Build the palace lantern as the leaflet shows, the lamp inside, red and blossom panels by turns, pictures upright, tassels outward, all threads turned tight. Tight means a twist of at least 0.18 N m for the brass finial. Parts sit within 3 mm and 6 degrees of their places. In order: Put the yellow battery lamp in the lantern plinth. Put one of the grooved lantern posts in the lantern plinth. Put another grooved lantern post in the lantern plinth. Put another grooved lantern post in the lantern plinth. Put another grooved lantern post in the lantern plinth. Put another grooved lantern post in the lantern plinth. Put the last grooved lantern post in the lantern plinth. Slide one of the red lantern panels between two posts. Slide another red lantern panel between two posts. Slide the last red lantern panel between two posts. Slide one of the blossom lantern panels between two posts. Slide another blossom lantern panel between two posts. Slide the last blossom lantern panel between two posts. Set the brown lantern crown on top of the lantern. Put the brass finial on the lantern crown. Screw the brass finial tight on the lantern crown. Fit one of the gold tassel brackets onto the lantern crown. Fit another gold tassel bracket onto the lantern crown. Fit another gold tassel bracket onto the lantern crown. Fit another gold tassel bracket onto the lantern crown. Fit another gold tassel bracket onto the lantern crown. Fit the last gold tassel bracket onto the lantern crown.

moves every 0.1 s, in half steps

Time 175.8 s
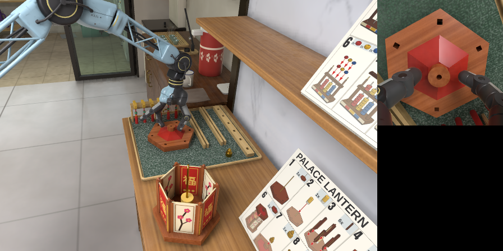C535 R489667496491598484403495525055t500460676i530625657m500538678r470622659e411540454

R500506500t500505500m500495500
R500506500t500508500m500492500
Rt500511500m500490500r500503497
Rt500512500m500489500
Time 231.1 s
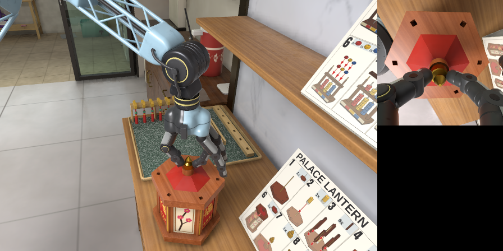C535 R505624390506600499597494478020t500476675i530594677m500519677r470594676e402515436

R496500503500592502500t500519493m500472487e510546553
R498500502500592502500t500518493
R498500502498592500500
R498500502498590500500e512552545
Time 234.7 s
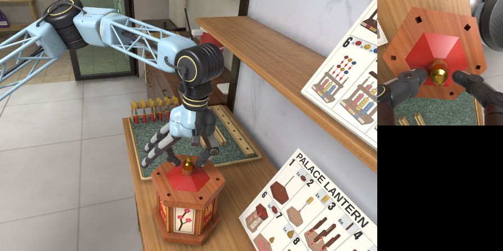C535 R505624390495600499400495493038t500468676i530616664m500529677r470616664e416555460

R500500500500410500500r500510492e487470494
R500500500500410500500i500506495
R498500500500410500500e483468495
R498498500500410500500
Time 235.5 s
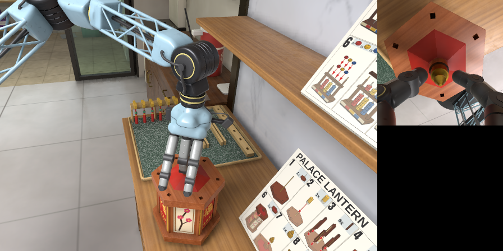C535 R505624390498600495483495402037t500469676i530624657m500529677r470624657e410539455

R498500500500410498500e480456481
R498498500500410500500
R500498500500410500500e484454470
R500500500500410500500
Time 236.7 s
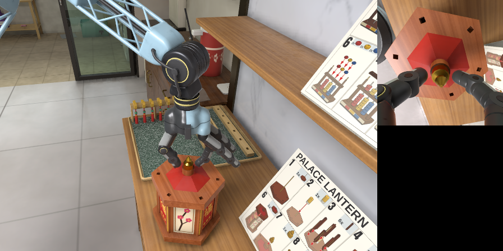C535 R505624390505600500600495503037t500469676i530624657m500529677r470624657e402512433

hold
hold
R500500500500500500500t500502500m500499500
Rt500506500m500495500
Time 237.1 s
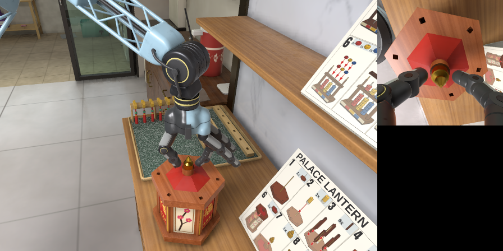C535 R505624390505600500600495503036t500470676i530624657m500528677r470624657e402512433

Rt500509500m500492500
Rt500504500m500495500
Rt500504500m500496500
Rt500503499m500496499
Rt500513495i500495504m500480492r500495504
Rt500523490i500493506m500466484r500493506
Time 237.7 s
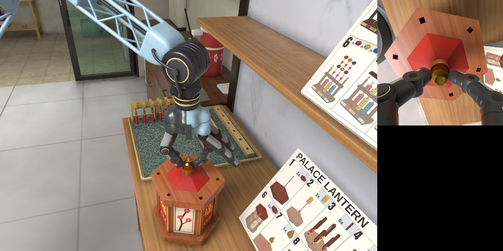C535 R505624390505600500600495503023t500476675i530623658m500522677r470623658e402512433

R500500500500514500500t500527488i500492506m500461480r500492506
R498498498500550500500t500527488i500492506r500492506
R500498498500580500500i500492506r500492506e503536548
R500498498498594500500i500492505r500492505
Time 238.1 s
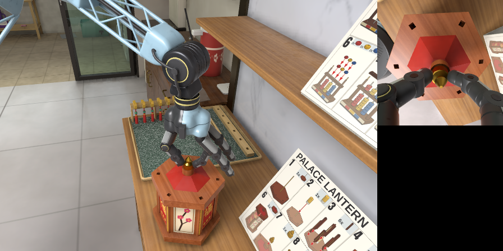C535 R505624390505600499596495472021t500477675i530613666m500521677r470613666e403516438

R500498498498596500500t500525489i500492505m500463481r500492505
R498498498500594500500i500492505r500492505e511548549
R498498498500592500500i500492505m500463482r500492505
R498498498498576500500t500524490i500492505r500492504
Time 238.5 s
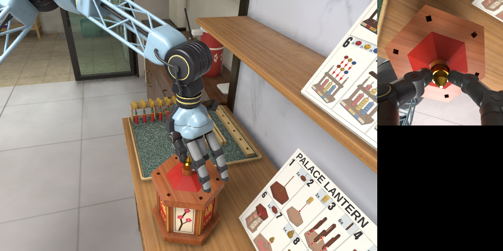C535 R505624390503600496557495418021t500477675i530603672m500521677r470603672e405526448

R498498498500542500500i500493504m500464482r500493503
R496498499500514500500r500494502
Rt500523490
Rm500465483r500498501
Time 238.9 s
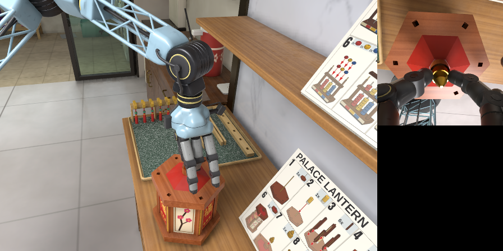C535 R505624390502600495540494408021t500477675i530597676m500521677r470595676e405529450

R496498499500512502500
R498498498500546502500e510530519
R498498498500576500500
R498498500500588500500e517550527
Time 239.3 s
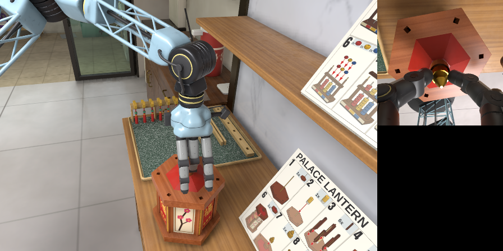C535 R505624390501600494512494401021t500477675i530597676m500521677r470594676e407534453

R500500498500590500500
R500500500500590500500
R500498500500590500500e519544517
R500498500500590502500t500520492i500499500m500469486
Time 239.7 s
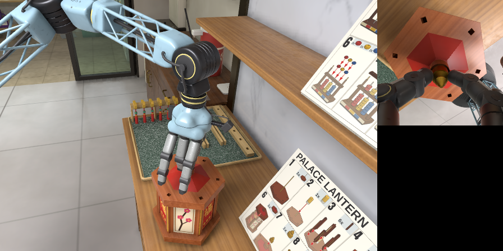C535 R506624390498600495449495414021t500477675i530597676m500521677r470594676e411543457

R500500500500590502500t500522491m500465483e520544511
R498500502500590500500i500499500
R499500504500586500500t500519492i500499500m500467484e516536509
R500500502500556500500
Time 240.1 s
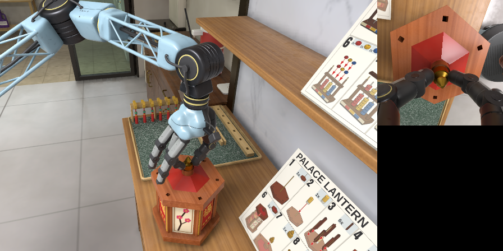C535 R505624389495600497408494461020t500479675i530595676m500522677r470594676e415552459

R502500502502524500500
hold
hold
R501500504500512500500
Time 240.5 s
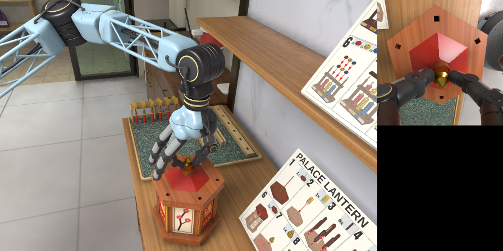C535 R506624389495600498404495471020t500479675i530595676m500522677r470594676e416552459

R501500504500522500500
R503500504500528500500
R501500504500530500500e507516503
R501500504500530500500t500517493m500468485
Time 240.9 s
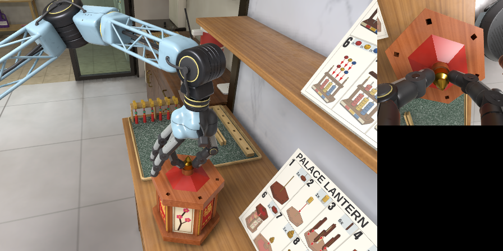C535 R506624389495600499401495489018t500480674i530595676m500521677r470594676e417554460

R501502506500526500500
R503500506502516500500t500515494m500470486
R503502506m500471487
Rt500513494m500472487
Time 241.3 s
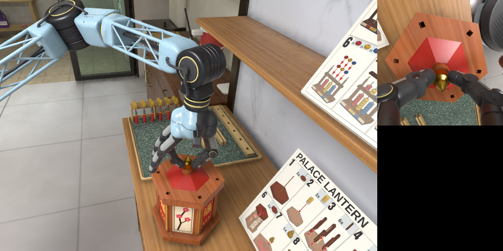C535 R505624389495600500400495502017t500481674i530595676m500521677r470594676e417555460

R503502506500500500500t500513495
Rt500512495m500472488
R503500506t500509497m500479492
R503498506t500503499m500493498
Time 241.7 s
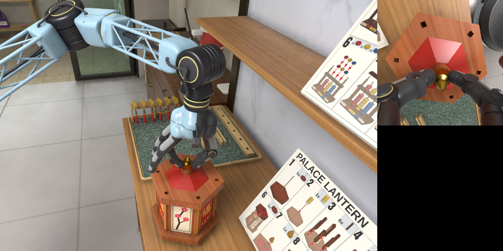C535 R505624389494600500400494502018t500481674i530595676m500522677r470594676e417556460

R505496505t500499500m500499500
Rm500500499
R503498506t500498500m500498499
Rt500498500m500497499
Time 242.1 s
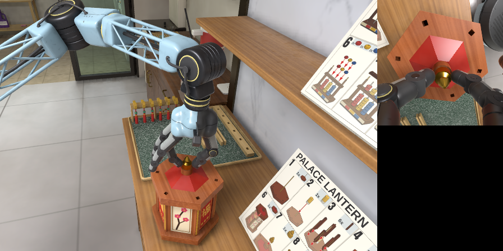C535 R505623389494600500400494502024t500480674i530595676m500527678r470594676e417555460

Rt500496500m500499499
R502496502t500491501i500510495m500503499r500510495
R502492502t500487501i500519489m500507499r500517491
R500476500t500485501i500520488m500512499r500517491
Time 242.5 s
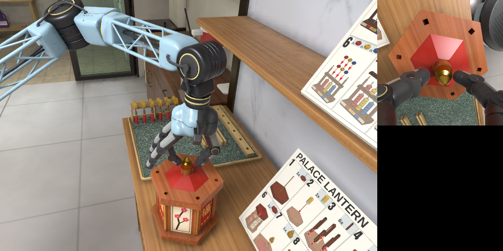C535 R506622389494600500400494502038t500470675i530608669m500532678r470607670e417555459

R500460502t500485501i500518488m500512500r500516490e495486495
R499446508500496500500t500486501i500512491m500511501r500514490e491480496
R499446518500492500500t500487501i500508494m500510501r500510492e487478498
R498462533500486500500t500490500m500508500r500506495e481482508
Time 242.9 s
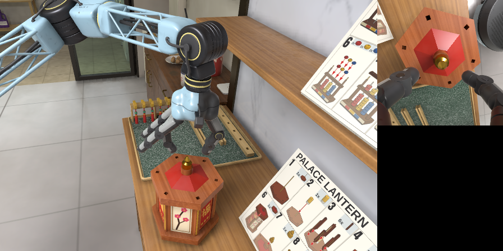C535 R506612392495600499400495498068t500454676i530624658m500546678r470622659e415551459

R497484551500480500500i500502498m500504500e475492517
R498502578500472500500m500502500e465498529
R496508598500464500500t500498500e456500537
R495512615498458500500e449502542
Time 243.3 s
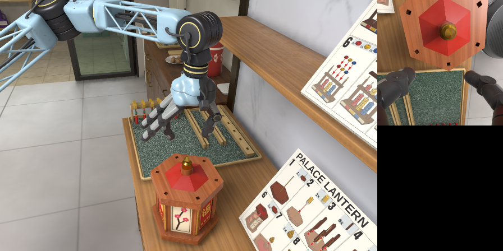C535 R505612409495600498403495476075t500450676i530624657m500548678r470623658e408550464

R494516625498456500500e447506542
R495516629500454500500e448508538
R495516627500454500500e452510535
R495518627500454498500
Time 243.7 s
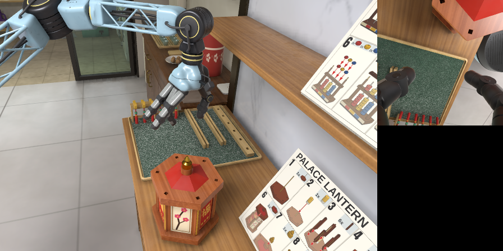C535 R504615436496600495416494446076t500450676i530624657m500548678r470623658e397552472

R493520629500454498500
R491520630498454498500e456512528
R491520626498454498500e458518528
R489522626499456496500e460518528
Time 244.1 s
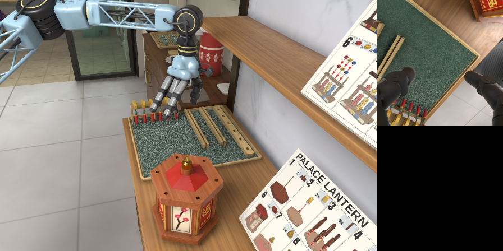C535 R502620463499600492439493421076t500450676i530624657m500548678r470623658e388554478

R487522626499456496500e462516525
R485524627499454494500e464518525
R485528627499454494500e464520523
R480528626501456494500e465518521
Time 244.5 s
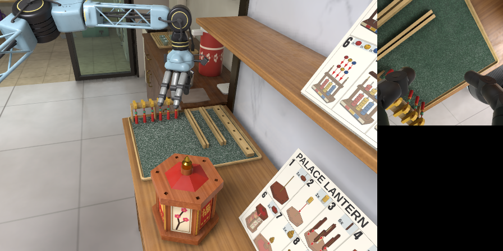C535 R499625489505599491468493406076t500450676i530624657m500548678r470623658e380558483

R480526624501456492500e469522522
R480528624501456492500e469524520
R480532624501456492500e475524517
R480534622502456491500e479524516
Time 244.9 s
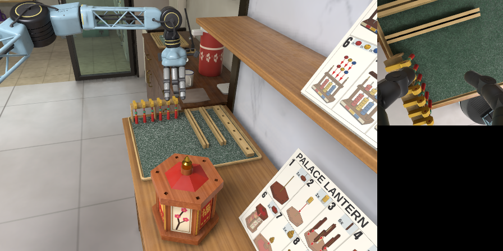C535 R495631515513599493499493400076t500450676i530624657m500548678r470623658e375564487

R482538615502456491500e484526515
R484546601503462493500e490530514
R488552577503468495500
R494552546504480497500
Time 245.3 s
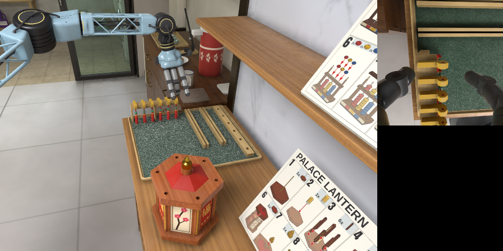C535 R491641535518598497525493404076t500450676i530624657m500548678r470623658e373570490

R498546521502490498500
R501528504502498500500
hold
hold
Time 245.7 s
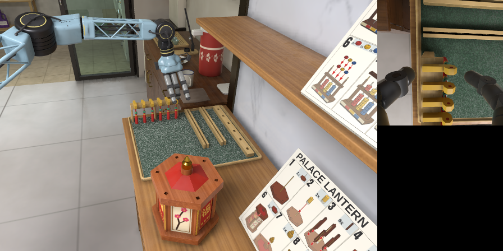C535 R491646536518598498527494404076t500450676i530624657m500548678r470623658e373573491

hold
R502516498
R503532495
R503540493e495522505
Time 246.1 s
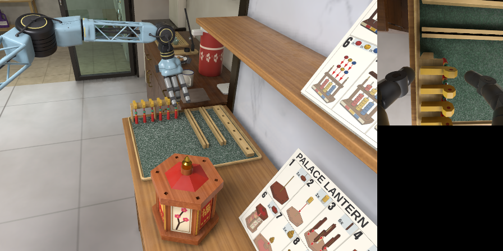C535 R492650536518598499527494404076t500450676i530624657m500548678r470623658e373574491

R501536496
R500522498502500498500
hold
R498500500500500500500
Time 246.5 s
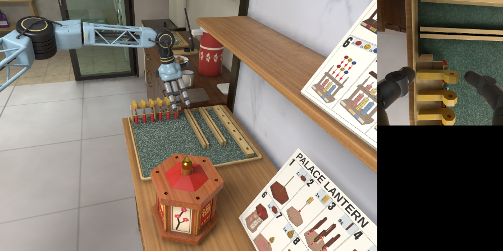C535 R491654535519598499527494404076t500450676i530624657m500548678r470623658e372576492

hold
hold
Rt500502500m500498500
Rt500505500m500495500
Rt500509500m500491500
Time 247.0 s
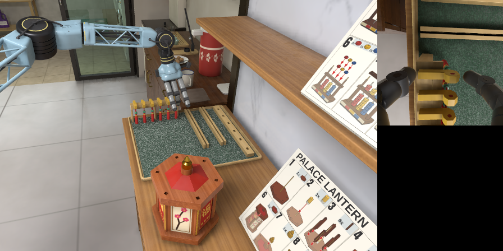C535 R491654536518598499527494404070t500452676i530624657m500545678r470623658e372576492

Rt500511500m500489500
Rt500503500m500499500
Rt500506499i500498502m500491498r500499500
Rt500516496i500494505m500475493r500497503
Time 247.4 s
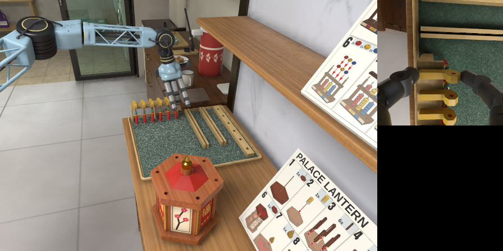C535 R491654536518598499527494404060t500456676i530623658m500539678r470621660e372576492

Rt500527492i500493506m500460486r500494505
Rt500528492i500492506m500460486r500493505
Rt500532491i500492506m500457484r500492506
Rt500531491i500492506r500492506
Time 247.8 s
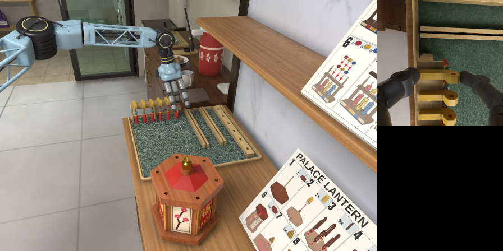C535 R491654536518598499527494404057t500458676i530614666m500538677r470613667e372576492

Ri500492505r500492505
Ri500492505
Ri500492505
R502496498i500492505r500495503
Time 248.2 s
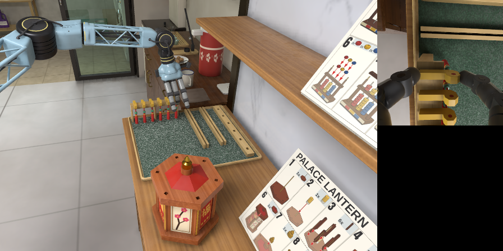C535 R491654536518598499527494404057t500458676i530604672m500538677r470605671e372576492

R502480498i500492504r500493503
R501462496
R502440489i500496502r500496502
R505426481500500498500i500497501r500496502e495466493
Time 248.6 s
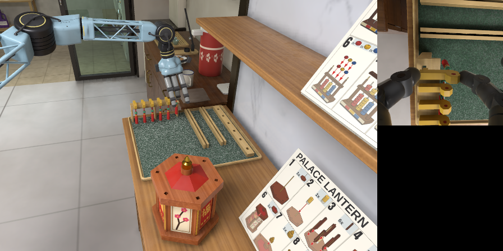C535 R492646534519598499527494404057t500458676i530597675m500538677r470598675e372572491

R503426463501498496500e481460495
R503434440501494496500e470452493
R506436411503492493500e464440490
R511436392502492491500e461434485
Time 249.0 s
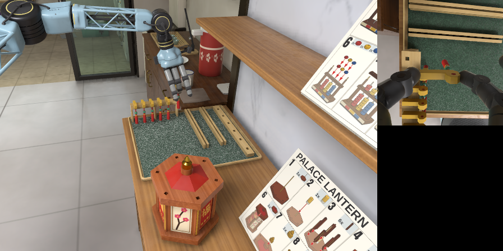C535 R493632520523597502531495405057t500458676i530595676m500538677r470595676e366562489

R511440382502490491500e468434481
R513442380501488492500e478436478
R518448377501488492500e491434471
R520450378501488494500e502438467
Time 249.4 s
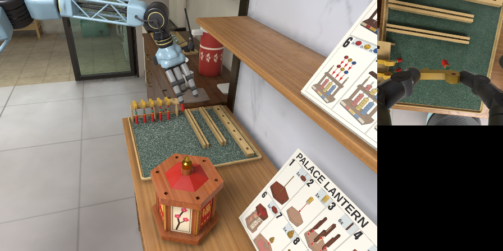C535 R497620495528596507539495408057t500458675i530595676m500538677r470595676e361548484

R522452376499488496500e514440463
R524454376500486498500e523442461
R526460375500486498500e533444457
R528462373500488498500e538448454
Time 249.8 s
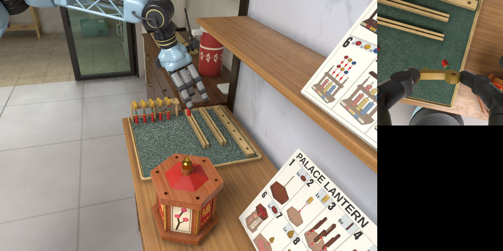C535 R502611469530595510548495412057t500458675i530595676m500538677r470595676e366535476

R528466373498490500500e542452452
R525470371498492500500e546458451
R525476369498494500500e548464453
R523480370498496502500e550470452
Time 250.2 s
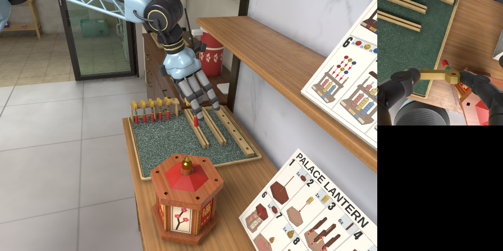C535 R507605442529595511553494416057t500458675i530595676m500538677r470595676e375525465

R523484370e554474453
R521488368496500503500e556480453
R519492368496502503500e557486455
R519496368497504505500e561492454
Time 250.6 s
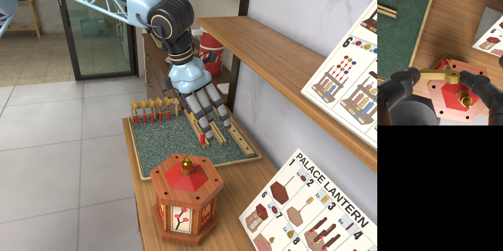C535 R512603414527596510553494415057t500458675i530595676m500538677r470595676e387520455

R519500368497508505500e563498456
R517504369495508505500e565502456
R513508370495510505500e565506454
R513510370497510505500e566510451
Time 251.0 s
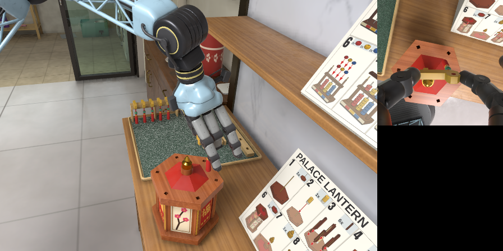C535 R515604387523597506548494413057t500458675i530595676m500538677r470595676e400520446

R512516378497512505500e565516454
R510522390497514505500e562520460
R503532416497514505500
R497546442497514505500
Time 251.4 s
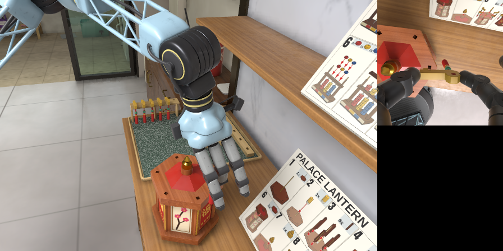C535 R517610366520598503540495409057t500458675i530595676m500538677r470595676e413524437

R493564471496512503500
R490574492496510503500e519534517
R491568506e514532520
R494554511e507522517
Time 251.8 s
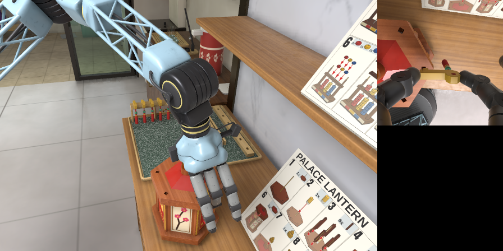C535 R515624364518598500535494406057t500458675i530595676m500538677r470595676e418530439

R498528509e502510510
Re501504504
R498500500
hold
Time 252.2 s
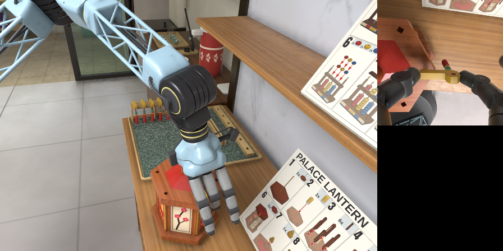C535 R515627365518598500535493406057t500458675i530595676m500538677r470595676e418531440

hold
R494500501500502500500
R490502502
R490502502
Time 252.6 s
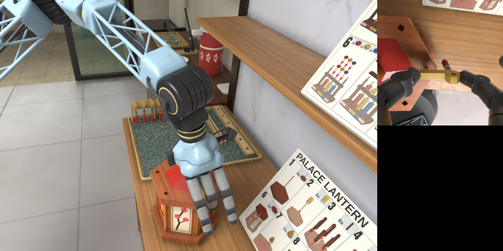C535 R513627365518598500534494406057t500458675i530595676m500538677r470595676e417531440

R496504501
R500506500
R500506498
R500506498
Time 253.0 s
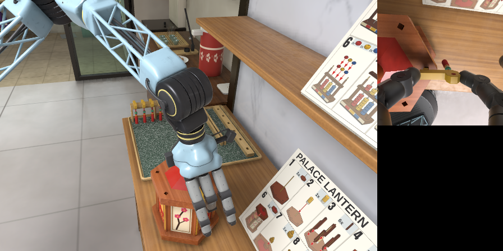C535 R513628365518598500534493406057t500458675i530595676m500538677r470595676e417531441

R500506500
R500506502
R500506500
hold
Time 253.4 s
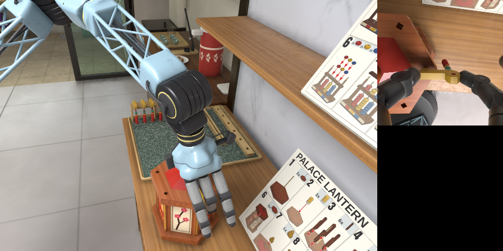C535 R513629365518598500534493406057t500458675i530595676m500538677r470595676e418532441

hold
hold
R498510500
R500518500
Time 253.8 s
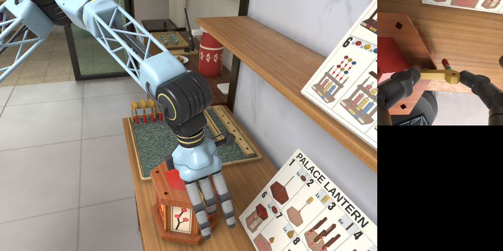C535 R513631365518598500534493406057t500458675i530595676m500538677r470595676e418532440

R500518500
R500512500
hold
hold
R500502500t500516497m500477495
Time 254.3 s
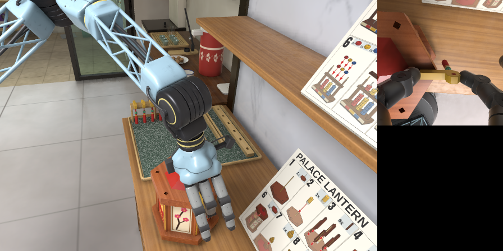C535 R513632365519598500534494406057t500458675i530595676m500538677r470595676e418532440

R500500500t500499500m500499500e501506506
R500498500m500500501
Rm500500499
Rt500499500m500499500
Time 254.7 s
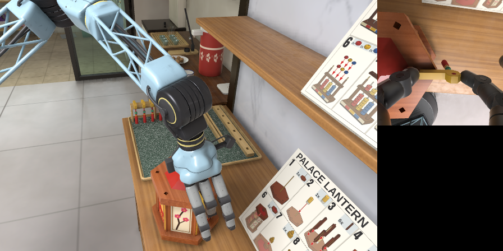C535 R513632365518598500534494406062t500456676i530595676m500541678r470595676e419533441

Rm500500499
Rt500495500i500502499m500504500r500502499
Rt500491500i500515492m500509500r500515492
R498496500t500490500i500520489r500519489
